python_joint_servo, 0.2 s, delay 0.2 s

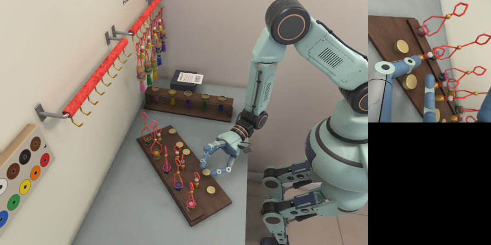R joints -11 39 133 -46 -72 57, 418 266 847, 51 80 -31, 81 -34 47, 91, tips 0 -25 147, 97 55 127, -21 12 147. Torso joints 210. Base. Camera 379 804 1564, 16 -70 -69, -97 -23 0
arm.servo_j([-0.188, 0.676, 2.326, -0.800, -1.260, 0.998])
arm.gripper.move(0.091)
arm.move_thumb(0.000, -0.025, 0.147)
arm.move_index(0.097, 0.055, 0.127)
arm.move_middle(-0.021, 0.012, 0.147)
torso.move(0.210)
base.move(0.000, 0.000, 0.000)

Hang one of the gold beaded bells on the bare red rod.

arm.servo_j([-0.224, 0.697, 2.289, -0.758, -1.245, 1.006])
arm.gripper.move(0.092)
arm.move_thumb(0.000, -0.026, 0.146)
arm.move_index(0.098, 0.056, 0.126)
arm.move_middle(-0.022, 0.013, 0.146)
